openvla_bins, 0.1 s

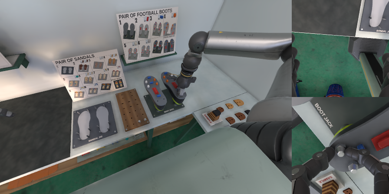R 202 -27 662, -1 59 80, 12 -80 59, 15, tips 0 -18 146, 23 103 128, 0 15 144, -23 104 128. L -539 79 350, 0 60 80, 93 -29 21, 126, tips 0 76 145, 23 -74 147, 0 -74 147, -23 -74 147. Base. Head -21 53. Camera 661, 0 -60 -80

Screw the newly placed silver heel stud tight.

128 127 126 128 123 121 38 128 126 128 128 128 128 128 129 129 128 128 128 128 128 128 128 128 128 255 128 128 128 128 128 128 128 128 128 128 128 128 128 128 128 128 128
